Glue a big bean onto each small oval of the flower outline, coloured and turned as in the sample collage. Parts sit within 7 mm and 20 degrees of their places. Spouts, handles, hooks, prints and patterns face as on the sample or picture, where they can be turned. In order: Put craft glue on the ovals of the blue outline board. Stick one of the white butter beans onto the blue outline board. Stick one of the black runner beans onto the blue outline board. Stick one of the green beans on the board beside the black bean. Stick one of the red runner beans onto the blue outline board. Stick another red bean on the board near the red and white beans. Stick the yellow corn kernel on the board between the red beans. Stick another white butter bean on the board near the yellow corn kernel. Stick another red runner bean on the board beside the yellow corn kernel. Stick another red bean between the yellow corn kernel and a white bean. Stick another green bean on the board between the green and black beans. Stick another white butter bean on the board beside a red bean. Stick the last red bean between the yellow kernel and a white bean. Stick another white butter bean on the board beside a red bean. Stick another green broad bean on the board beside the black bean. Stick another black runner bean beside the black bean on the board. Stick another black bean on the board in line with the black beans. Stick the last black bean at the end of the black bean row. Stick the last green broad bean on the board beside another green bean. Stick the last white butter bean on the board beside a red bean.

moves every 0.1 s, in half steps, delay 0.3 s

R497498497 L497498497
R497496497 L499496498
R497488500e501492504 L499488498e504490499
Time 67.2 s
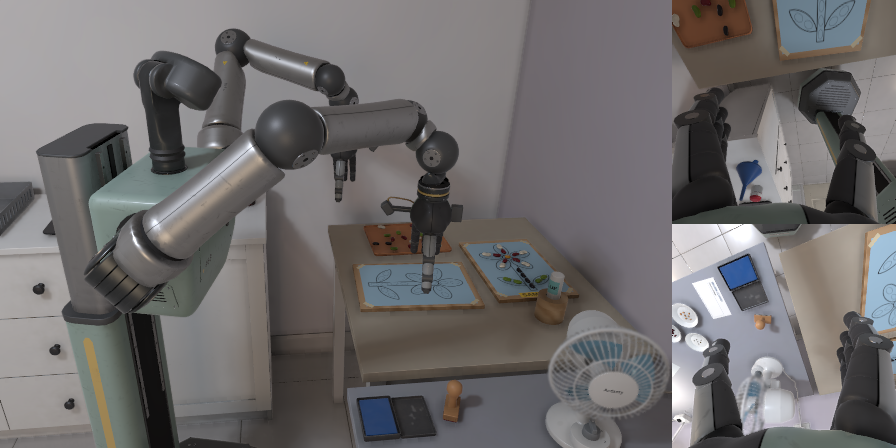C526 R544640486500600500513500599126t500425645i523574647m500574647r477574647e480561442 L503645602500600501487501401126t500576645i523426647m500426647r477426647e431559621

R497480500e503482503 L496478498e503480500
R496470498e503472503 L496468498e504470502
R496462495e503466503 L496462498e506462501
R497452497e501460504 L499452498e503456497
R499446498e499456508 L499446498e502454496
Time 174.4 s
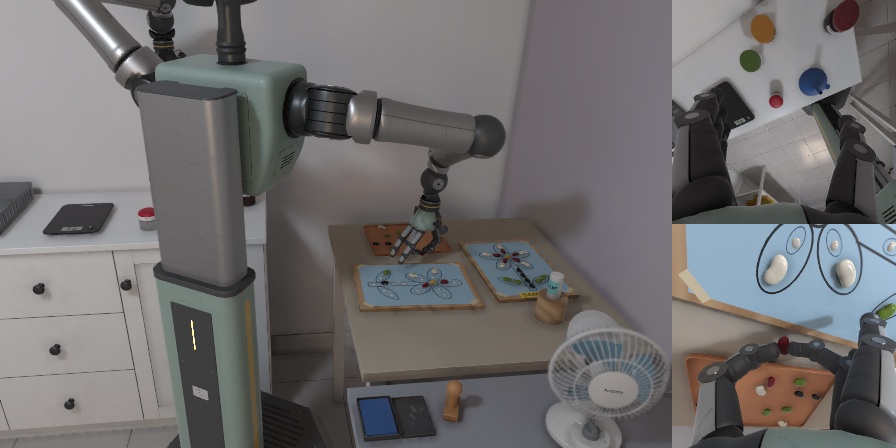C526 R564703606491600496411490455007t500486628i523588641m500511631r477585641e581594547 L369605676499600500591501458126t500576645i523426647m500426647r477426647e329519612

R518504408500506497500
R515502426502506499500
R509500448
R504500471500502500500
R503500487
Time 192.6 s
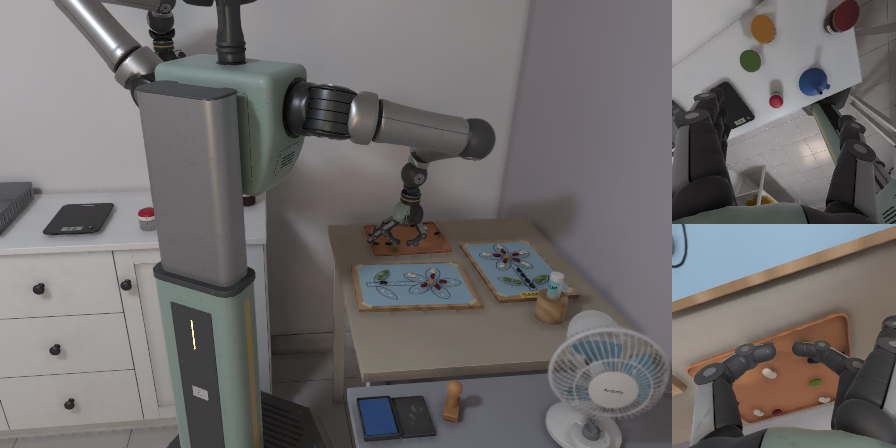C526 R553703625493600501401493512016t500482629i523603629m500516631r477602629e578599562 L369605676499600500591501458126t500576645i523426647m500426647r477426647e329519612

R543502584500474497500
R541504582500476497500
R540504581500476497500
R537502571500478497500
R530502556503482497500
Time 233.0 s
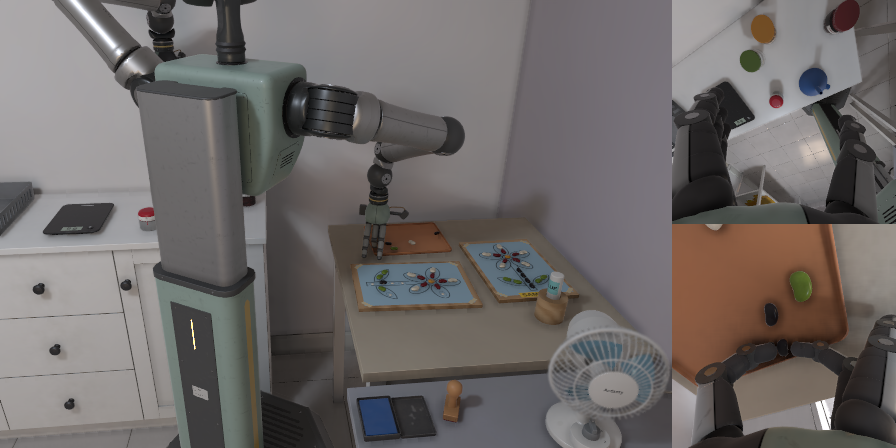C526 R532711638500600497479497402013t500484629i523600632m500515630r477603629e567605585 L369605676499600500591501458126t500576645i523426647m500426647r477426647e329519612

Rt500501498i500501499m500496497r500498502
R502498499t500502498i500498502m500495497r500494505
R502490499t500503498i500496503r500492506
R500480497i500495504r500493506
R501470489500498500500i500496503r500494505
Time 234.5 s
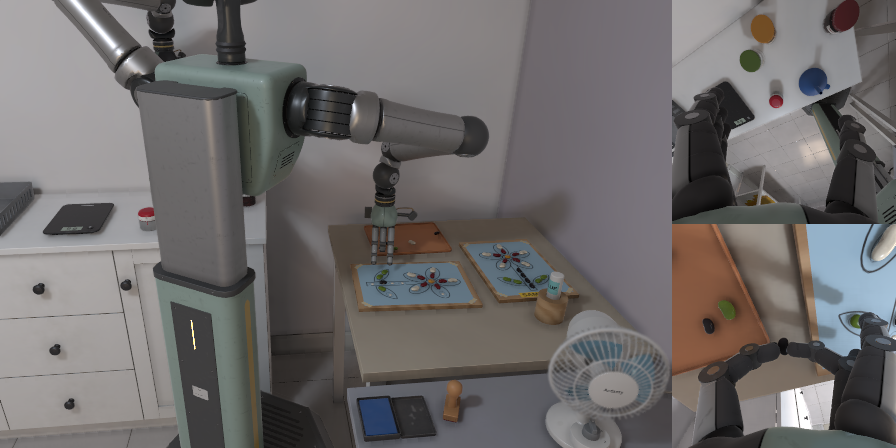C526 R535702615500600495489495401007t500486629i523587641m500511630r477587641e576599567 L369605676499600500591501458126t500576645i523426647m500426647r477426647e329519612

R512504405497488500500
R510504414497488500500
R508504431498490501500
R506502454500494500500
R503500472
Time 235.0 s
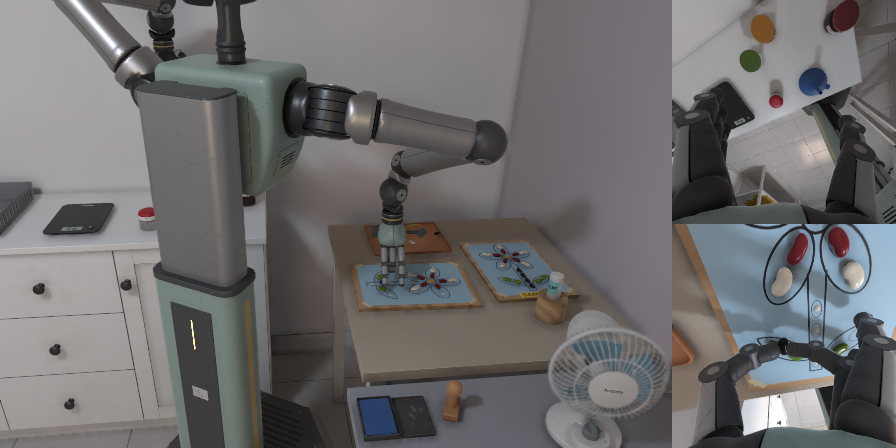C526 R538704588500600494501494400006t500486629i523583643m500511630r477586642e581596545 L369605676499600500591501458126t500576645i523426647m500426647r477426647e329519613

R501500486
hold
hold
hold
R499498498500498500500
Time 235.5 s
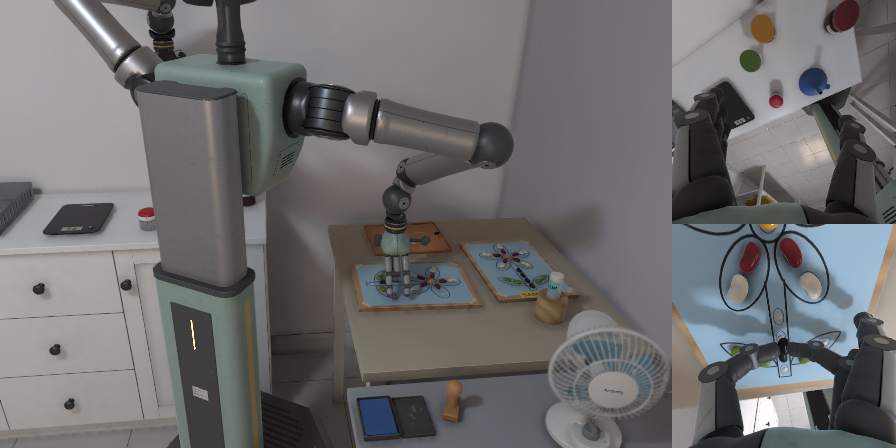C526 R539704576501600493506493400006t500486629i523583643m500511630r477586642e581594534 L369605676499600500591501458126t500576645i523426647m500426647r477426647e329519613

hold
R500506500
R500518500
R499520498
R499516498
R499508498t500502499m500498499r500503498
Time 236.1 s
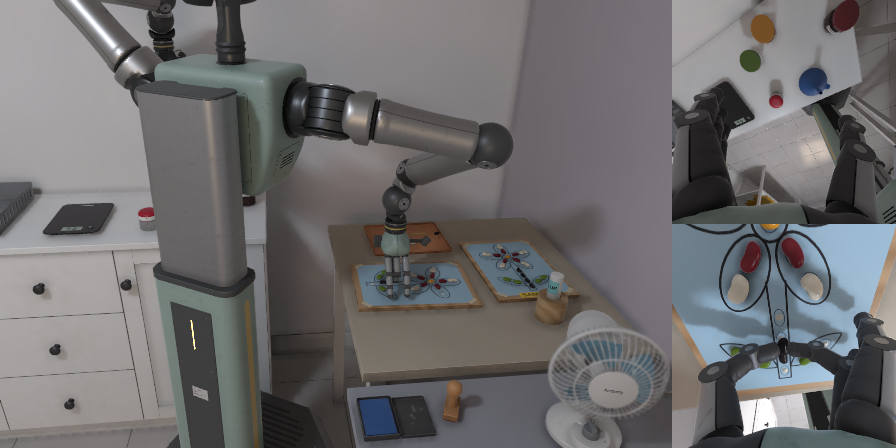C526 R539706577501600493507493400006t500486629i523583643m500511630r477586642e581594535 L369605676499600500591501458126t500576645i523426647m500426647r477426647e329519613

R499504498t500500501m500499500r500500501
Rt500499500m500501500
hold
Rt500498500m500502500r500499501
Rt500498500i500500501m500502500
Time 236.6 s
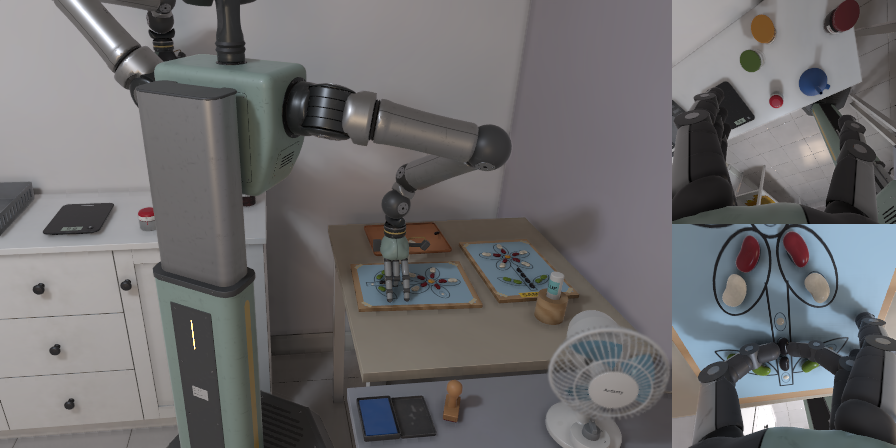C526 R539708577501600493507493401007t500486629i523584642m500511630r477587641e580596536 L369605676499600500591501458126t500576645i523426647m500426647r477426647e329519613

Rt500497500m500503500r500499501
Rt500498500i500499501r500498501
Rt500499500i500501499
Ri500500499
R500498497i500501499r500502499
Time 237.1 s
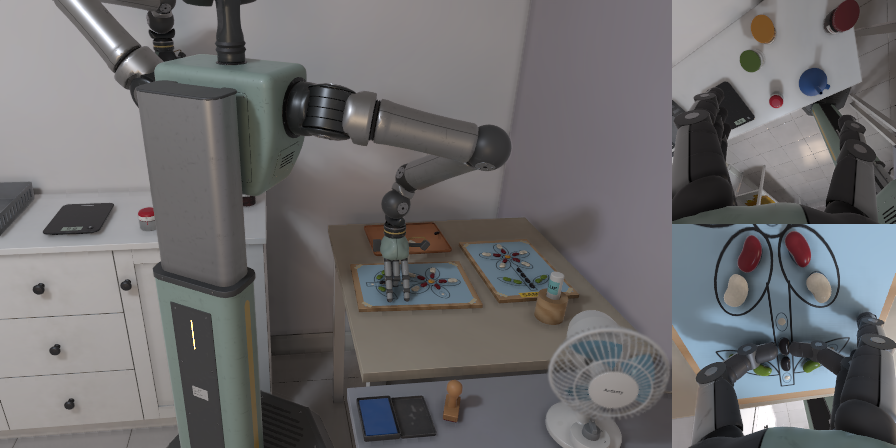C526 R539708577501600492507492401012t500484629i523585642m500514630r477588641e580596537 L369605676499600500591501458126t500576645i523426647m500426647r477426647e329519613

R500488497i500498500r500503498
R503478503i500497501r500499501
R508470516500498500500i500504497r500503498
R518472534500494500500i500512493r500508494
R529480554500490500500i500514491r500510492
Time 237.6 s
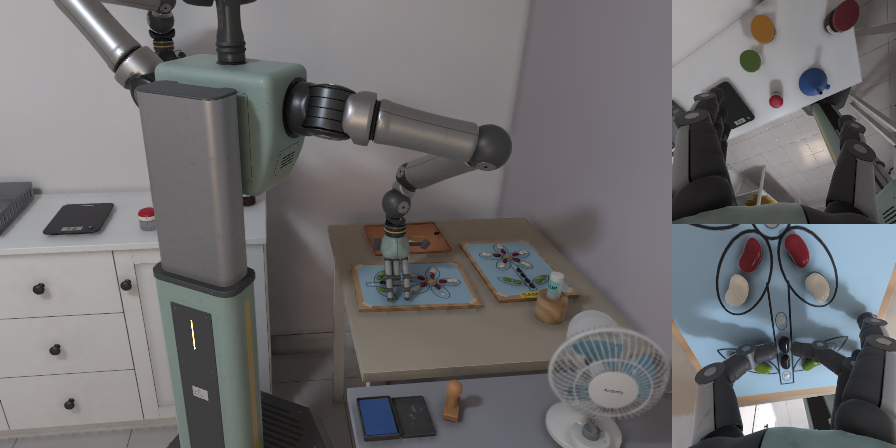C526 R539707577501600493507493400014t500483629i523584642m500515630r477590640e580596536 L369605676499600500591501458126t500576645i523426647m500426647r477426647e329519613

R537490571500486500500
R546496584500484500500i500508494r500507494
R548500590500482500500r500507494e498498564
R549500592500482500500i500504497r500507494e495498566
R550500593502482499500i500502498r500504496e490502567
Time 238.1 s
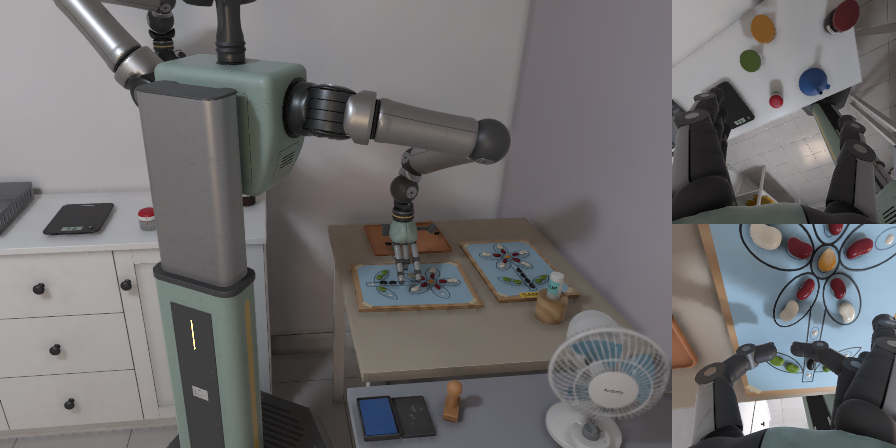C526 R547702591501600493516493402014t500483629i523597633m500515630r477595635e581594541 L369605676499600500591501458126t500576645i523426647m500426647r477426647e329519613

R548502590502482499500r500504496e488502567
R548504590500482500500
R549504592500482500500r500502498
R549504592502482499500
R548502590502484499500
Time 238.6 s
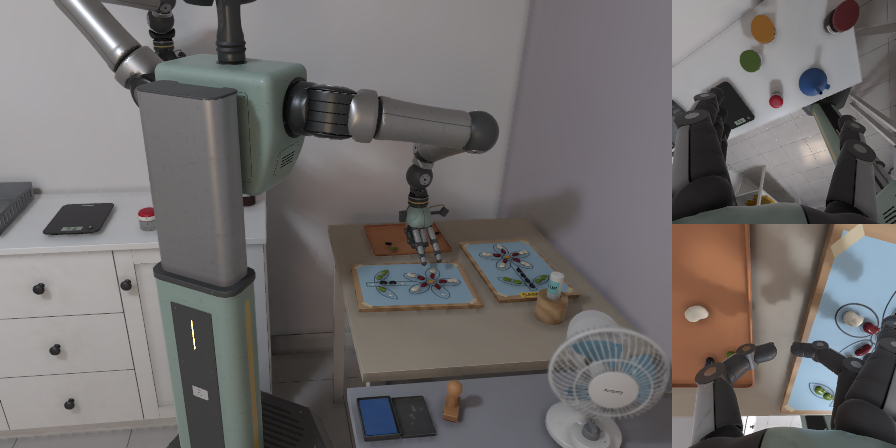C526 R561703616502600493533493406014t500483629i523602629m500515630r477599632e579594559 L369605676499600500591501458126t500576645i523426647m500426647r477426647e329519613

R549502589500484500500
R549502589500482500500r500503498
R544504583502484499500
R539504569502488499500r500504496
R529502551502490499500r500503497
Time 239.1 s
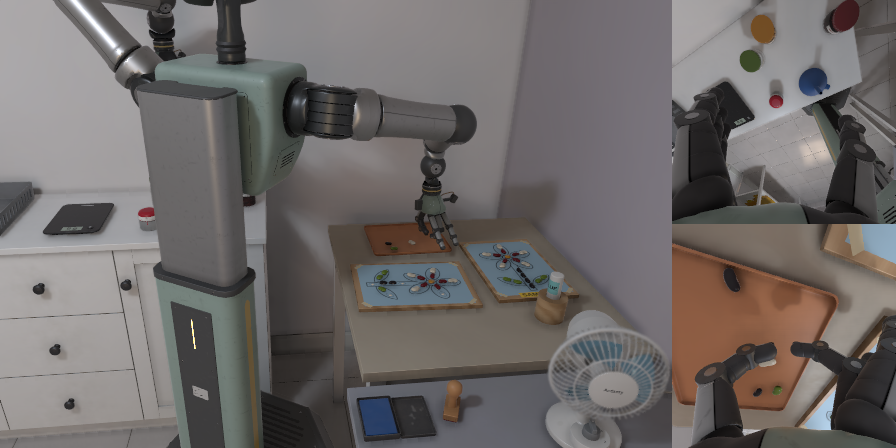C526 R576704642503600493548493413014t500483629i523602629m500515630r477598633e572596580 L369605676499600500591501458126t500576645i523426647m500426647r477426647e329519612

R520500530502494499500
R511500514
R505498503
hold
hold
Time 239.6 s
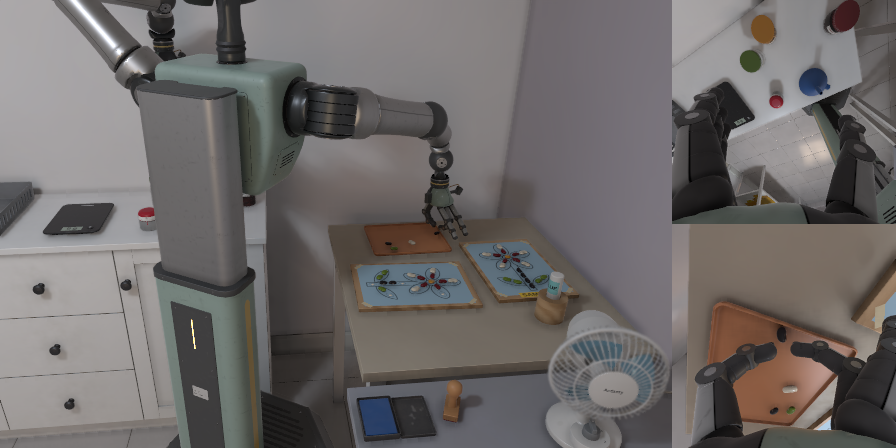C526 R585704658504600494557493418014t500483629i523602629m500515630r477602629e558599600 L369605676499600500591501458126t500576645i523426647m500426647r477426647e329519612

hold
R498510494495500497500
R495518494492500494500
R493522495493500495500
R498520494495500497500
R497516497497500497500
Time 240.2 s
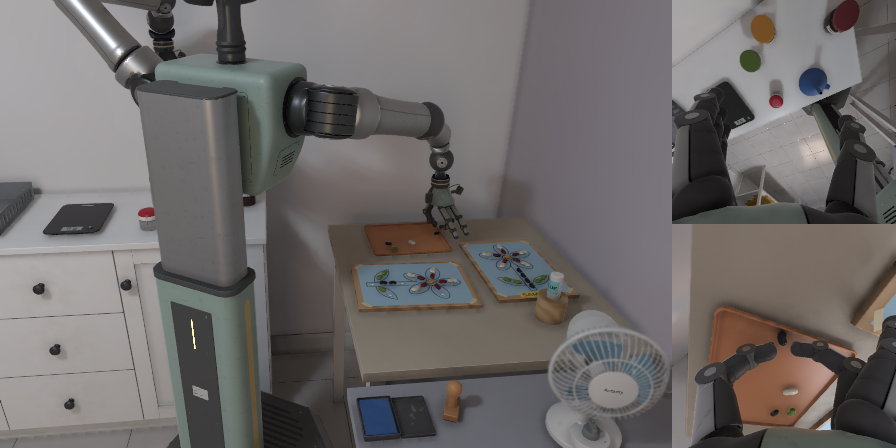C526 R585705658505600493556491418014t500483629i523602629m500515630r477602629e555600602 L369605676499600500591501458126t500576645i523426647m500426647r477426647e329519612

R497510497
R499506496
hold
hold
Rt500500502m500499500
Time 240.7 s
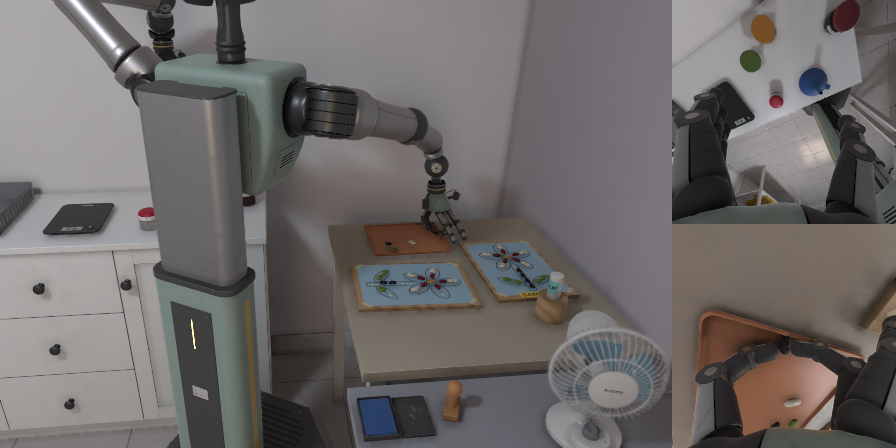C526 R585710658508599489556486418013t500484628i523602629m500515630r477602629e547605607 L369605676499600500591501458126t500576645i523426647m500426647r477426647e329519612

Rt500503501m500495500
hold
R501502492t500503501m500495500
Rt500499501i500499501m500498499r500500501
Rt500501500i500496503m500495497r500495504
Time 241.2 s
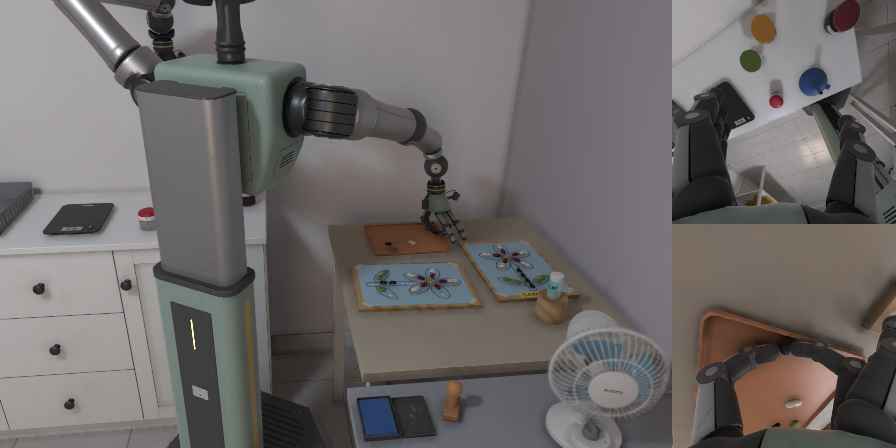C526 R584710658508599489556487418011t500485627i523602629m500514630r477602629e546606608 L369605676499600500591501458126t500576645i523426647m500426647r477426647e329519612

R501502492i500494505r500494505
R501494492t500502500i500494505m500495497r500492507
R500484490i500494505r500496503
R497470487i500494505r500498501
R494462479500502500500t500503499i500493505r500498501
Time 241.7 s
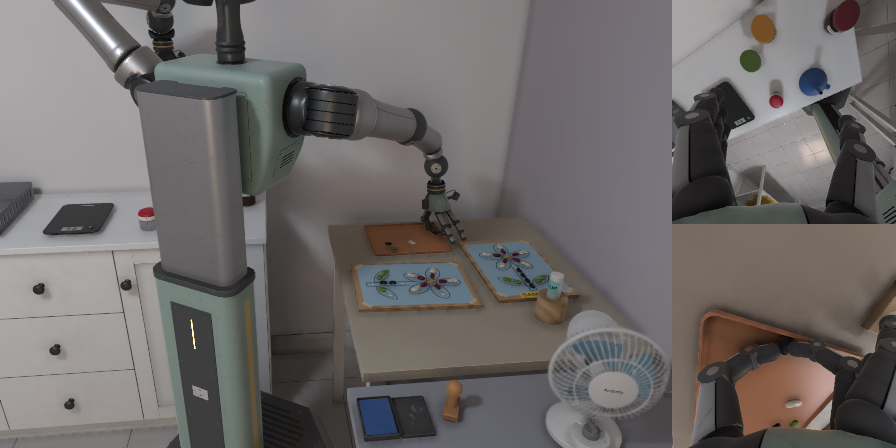C526 R584710658508599489556486418007t500487628i523599631m500512630r477597634e547605608 L369605676499600500591501458126t500576645i523426647m500426647r477426647e329519612

R484464461500506500500i500493504m500496498r500497502
R476472445501510502500i500493504r500495503
R469484424501514502500i500494504r500495503
R462494412503518500500i500495503
R458500405504518502500i500496502r500496502
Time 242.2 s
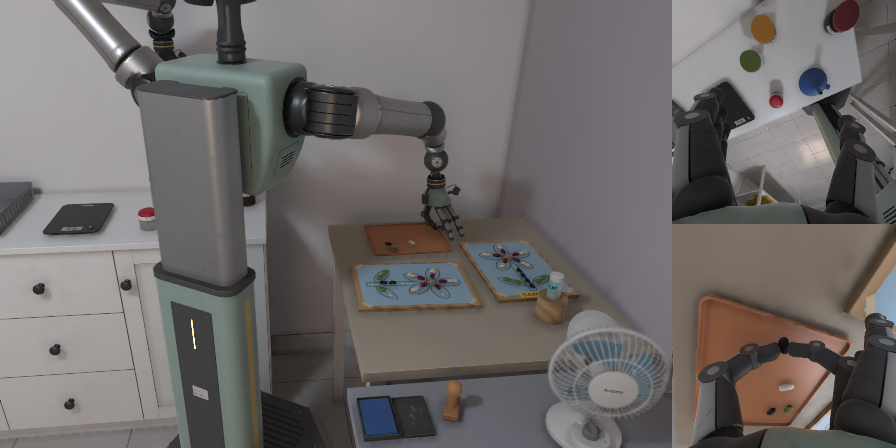C526 R583704653508599489554486417007t500487628i523590639m500511630r477591638e559598599 L369605676499600500591501458126t500576645i523426647m500426647r477426647e329519612

R457500403503518503500
R454502403501518502500t500503498m500495498r500496502
R454502403501518502500e528494423
R456502405503516503500
R457504403503516503500
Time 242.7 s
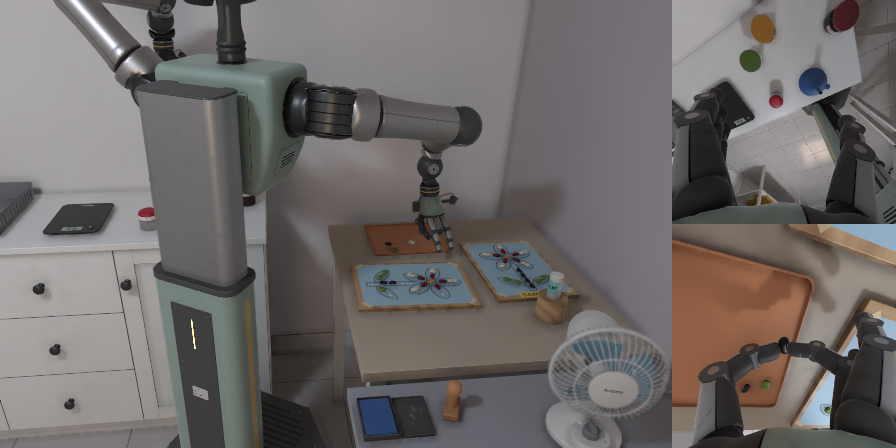C526 R572702630506599490540489409007t500487628i523582643m500511630r477585642e575596574 L369605676499600500591501458126t500576645i523426647m500426647r477426647e329519612

R457504403501518502500
R458504405501518502500
R457504403501518502500
R458502408503518500500
R463502419503516500500
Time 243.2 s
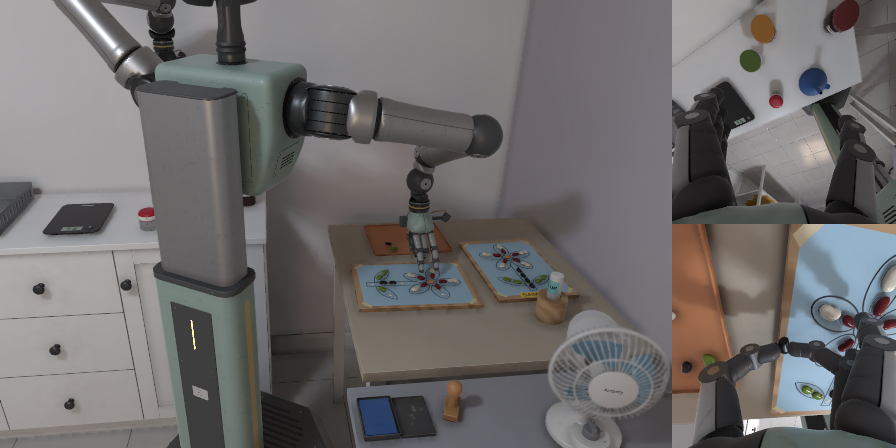C526 R560703606503600491526491404006t500487628i523582643m500511631r477583643e580595551 L369605676499600500591501458126t500576645i523426647m500426647r477426647e329519612

R471502433501512502500
R479502452500508500500
R487502472500504500500
R494500487
hold
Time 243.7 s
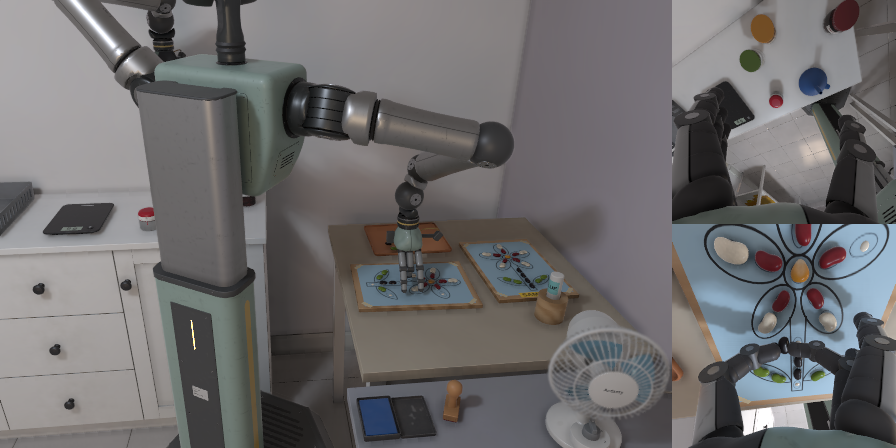C526 R548704581501600493509493401006t500487628i523582643m500511631r477583643e581594533 L369605676499600500591501458126t500576645i523426647m500426647r477426647e329519613

hold
R499510498
R497520497
R497520497
R499512498m500497499
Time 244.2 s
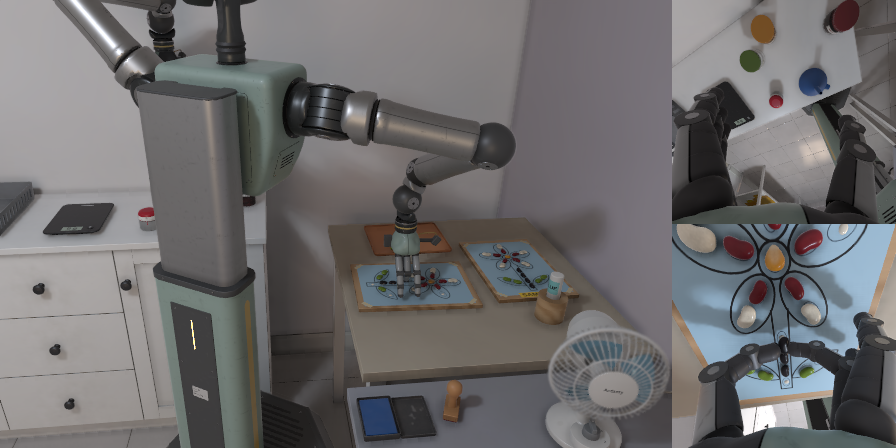C526 R546705577501600493507493400006t500487628i523582643m500511631r477583643e580593530 L369605676499600500591501458126t500576645i523426647m500426647r477426647e329519613

R500506500t500501500m500499500
Rt500499500m500501500
hold
Rt500498500r500498501
Rt500498500m500501500
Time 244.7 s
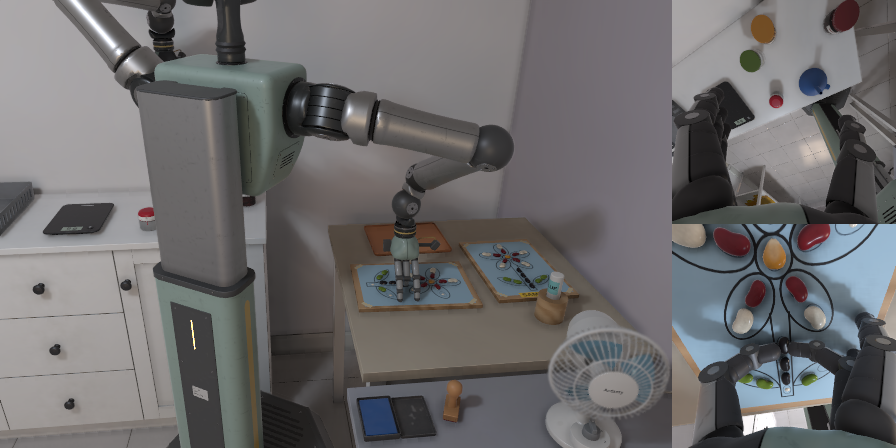C526 R546708577501600492507492401007t500487628i523584642m500512631r477584642e580595532 L369605676499600500591501458126t500576645i523426647m500426647r477426647e329519613

Rt500498500m500502500
Ri500498501
R499500498r500497502
R499494498i500497502
R500484500r500496502
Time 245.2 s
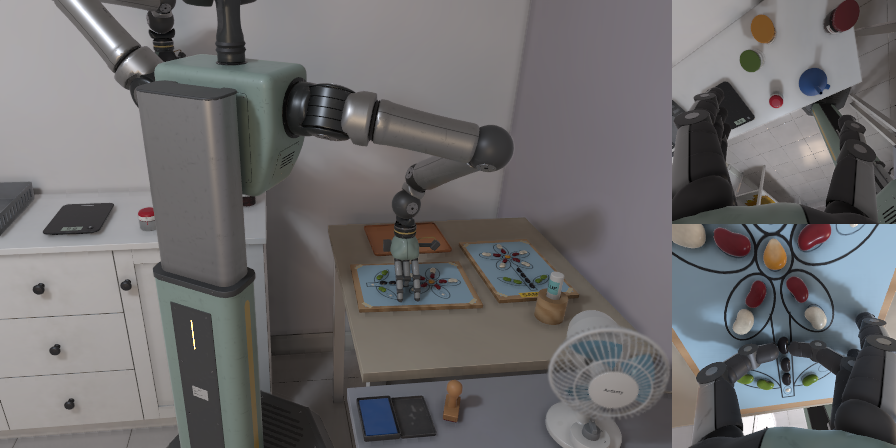C526 R546708577501600492507492401010t500485628i523584642m500513631r477585642e580595533 L369605676499600500591501458126t500576645i523426647m500426647r477426647e329519613

R499474508503502500500e501486502
R498470523503506500500i500507496r500507496
R494476543503508500500i500513492r500513492
R494486562500510500500t500499501i500513492r500516490
R492494579500512500500i500513491r500513491
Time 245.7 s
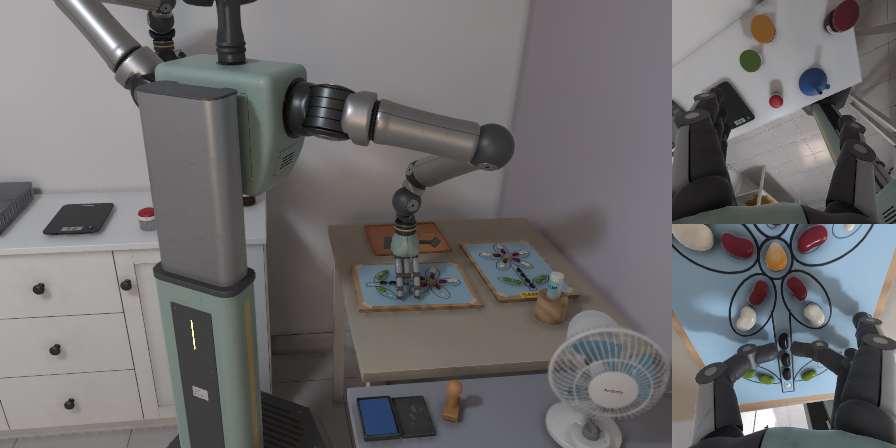C526 R546705578501600493506493400012t500484628i523582644m500514631r477581644e581594532 L369605676499600500591501458126t500576645i523426647m500426647r477426647e329519613

R491498587501514502500i500510493r500509493
R492502592503516500500i500507494r500505495
R491504590502514499500r500503497
R490504589502514499500i500503498e483512581
R489504591503516500500e479508579
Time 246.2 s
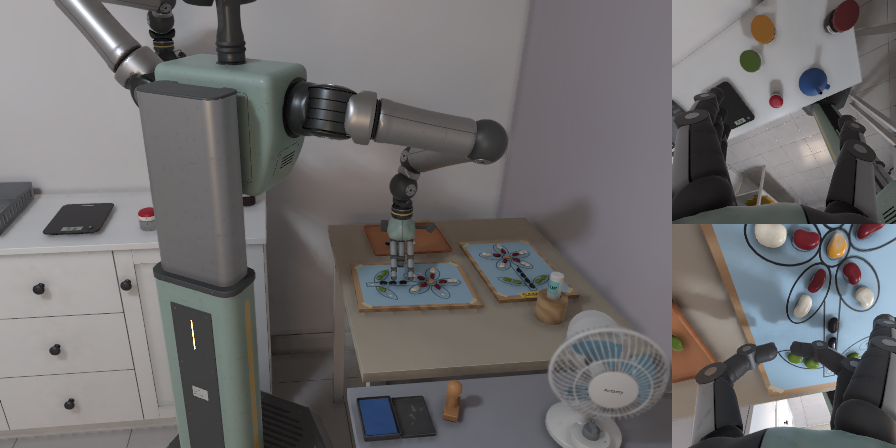C526 R545702596500600494496494400013t500484629i523599633m500514631r477599632e581596547 L369605676499600500591501458126t500576645i523426647m500426647r477426647e329519613

R491504590503516500500
R491504587503514500500i500501499
R492504576502512499500
R494502562502510499500
R496500542503506500500
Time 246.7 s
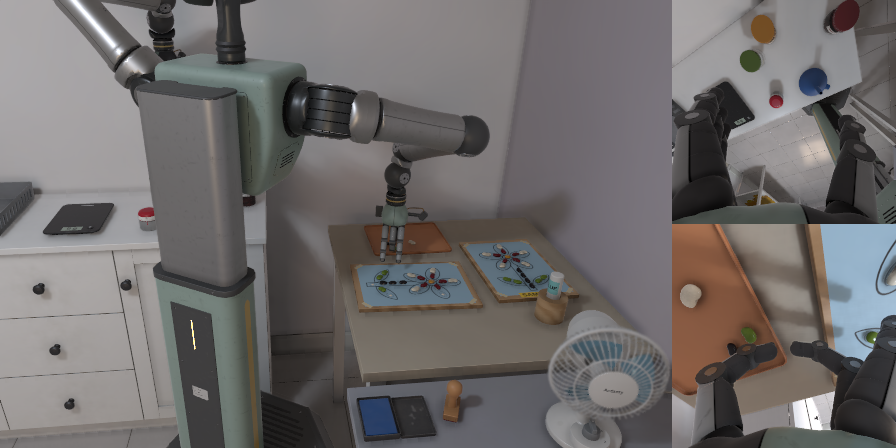C526 R543704622499600495482495402013t500484629i523602629m500514631r477602629e576599568 L369605676499600500591501458126t500576645i523426647m500426647r477426647e329519613

R498500523503504500500
R499500508
hold
R500500497500500500500
hold
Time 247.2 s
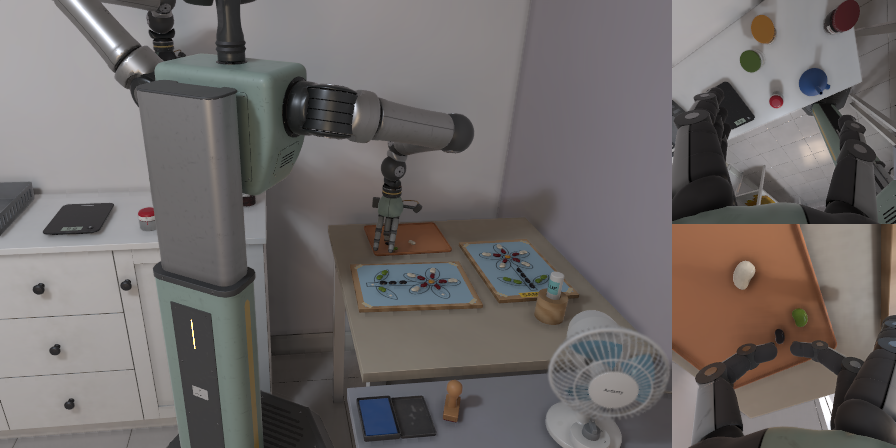C526 R542704637499600497474497404013t500484629i523602629m500514631r477602629e571601580 L369605676499600500591501458126t500576645i523426647m500426647r477426647e329519612

hold
R500508497
R500516497
R499520498500498500500
R500520500
R499518498
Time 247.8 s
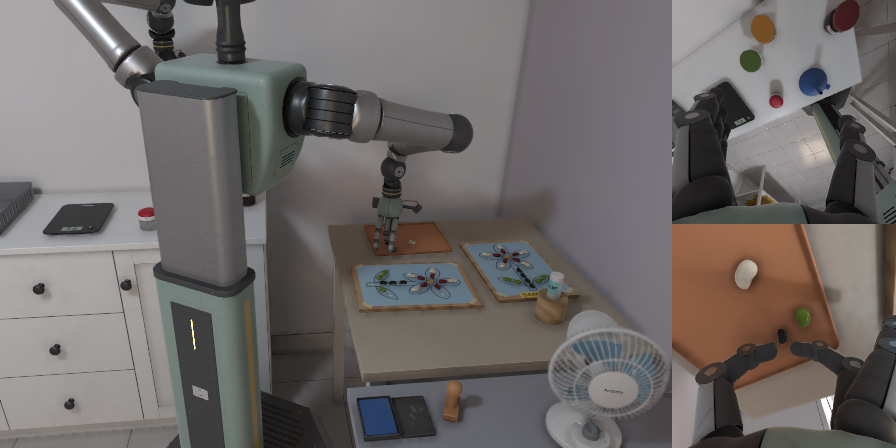C526 R542705637499600497473497404013t500484629i523602629m500514631r477602629e570602580 L369605676499600500591501458126t500576645i523426647m500426647r477426647e329519612

R500512497
R500506497
hold
hold
Rt500502500m500498500
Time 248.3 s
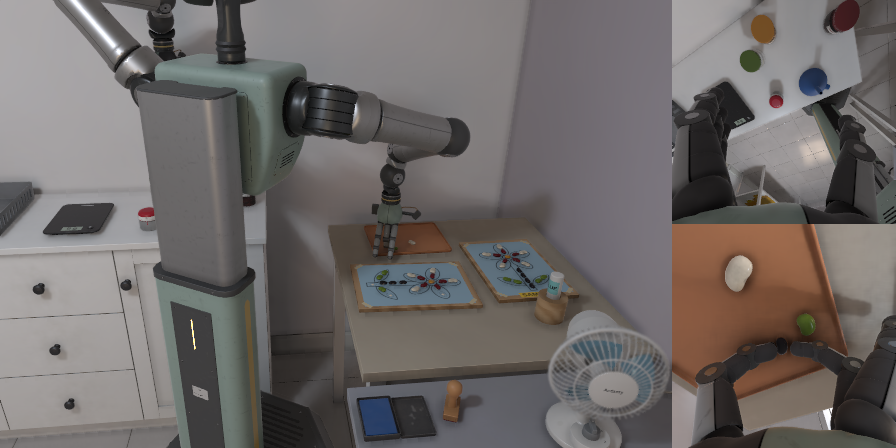C526 R542711637499600496474496403013t500484629i523602629m500514631r477602629e569604581 L369605676499600500591501458126t500576645i523426647m500426647r477426647e329519612

Rt500505500m500495500
Rm500495500
Rt500502500m500497500
Rt500500499i500499501m500497498r500499501
Rt500502498i500494505m500494496r500495504
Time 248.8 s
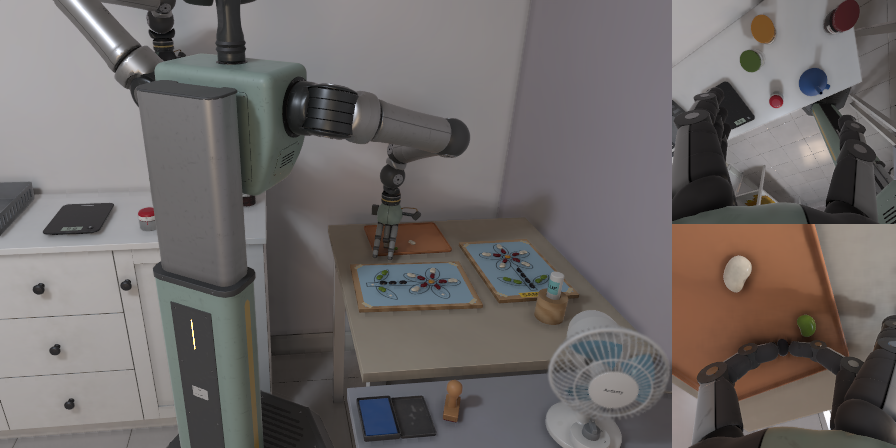C526 R542711637499600497474497403010t500485629i523602629m500513631r477602629e569605581 L369605676499600500591501458126t500576645i523426647m500426647r477426647e329519612

R502498499r500494505
R502490499t500504498i500494505m500494497r500494505
R500480497i500494505r500494505
R499470496500502500500i500493505m500495498r500493505
R498464494500506500500i500493505r500493504
R497466490500512500500i500496503r500493504
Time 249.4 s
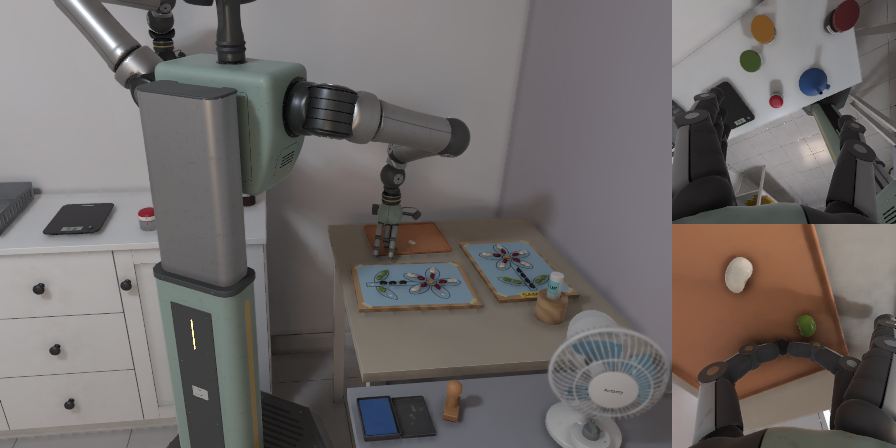C526 R542710637499600497474497403007t500486629i523597634m500511630r477597634e569604581 L369605676499600500591501458126t500576645i523426647m500426647r477426647e329519612

R496474483500520500500i500496502r500493504
R495488478500528500500i500498501
R494496474500532500500i500499500r500495503
R494498471500534500500i500498501
R494500471498534501500i500497502
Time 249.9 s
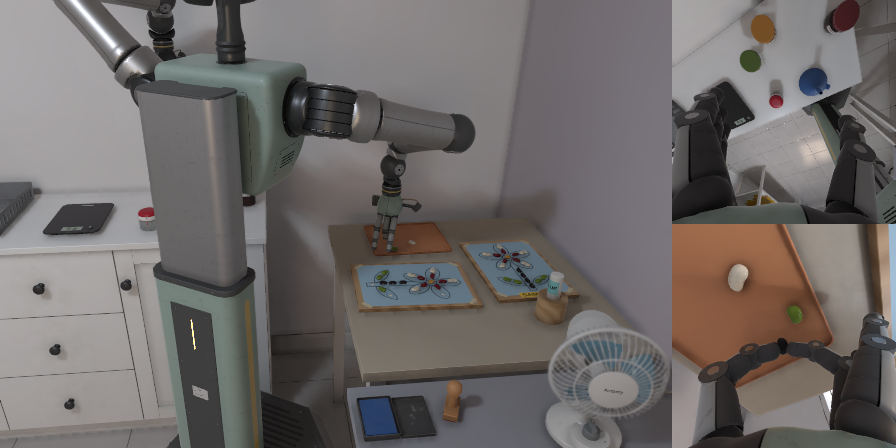C526 R541702635499600497465497406006t500486629i523589640m500510630r477587640e572601578 L369605676499600500591501458126t500576645i523426647m500426647r477426647e329519612

R493500469498534501500i500496502e507500484
R492500471500536500500
R493500472500536500500
R494500471500536500500i500498501
R493500472500534500500
